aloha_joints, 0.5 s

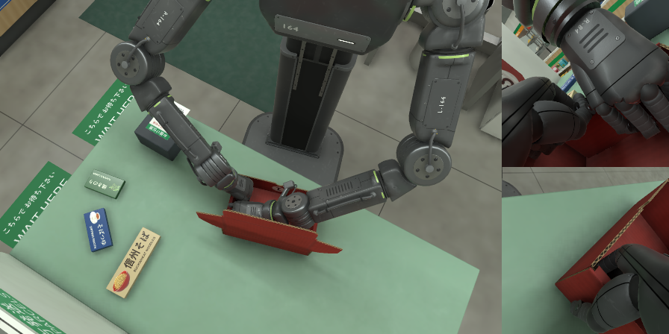R joints 39 38 -83 92 66 -53 -50, 361 -115 19, 5 -26 -96, -19 94 -26, 5, tips 14 33 103, 18 51 105, 4 50 104, -10 47 100, -23 48 92. L joints 42 18 -85 71 104 -19 -64, 434 -88 51, 6 -34 -94, -20 92 -34, 0, tips 28 -65 77, 14 -39 47, 5 -34 54, -8 -32 49, -19 -32 46. Torso joints 841. Base. Camera 687 18 1080, -36 -10 -93, -29 96 1
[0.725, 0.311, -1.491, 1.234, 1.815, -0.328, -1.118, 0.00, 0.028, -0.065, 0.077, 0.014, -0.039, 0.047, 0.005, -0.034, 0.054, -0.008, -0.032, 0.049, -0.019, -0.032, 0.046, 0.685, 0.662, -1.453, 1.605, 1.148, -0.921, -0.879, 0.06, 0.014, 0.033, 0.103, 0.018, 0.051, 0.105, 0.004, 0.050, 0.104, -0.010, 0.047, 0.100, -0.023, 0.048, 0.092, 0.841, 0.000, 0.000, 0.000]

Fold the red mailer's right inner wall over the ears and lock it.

[0.964, 0.405, -1.760, 1.457, 1.570, -0.196, -0.621, 0.00, 0.022, -0.037, 0.102, 0.014, -0.040, 0.045, 0.004, -0.034, 0.054, -0.008, -0.031, 0.050, -0.018, -0.032, 0.046, 0.703, 0.659, -1.482, 1.622, 1.127, -0.929, -0.837, 0.00, 0.014, 0.032, 0.103, 0.018, 0.052, 0.105, 0.004, 0.051, 0.104, -0.010, 0.048, 0.101, -0.023, 0.049, 0.092, 0.840, 0.000, 0.000, 0.000]
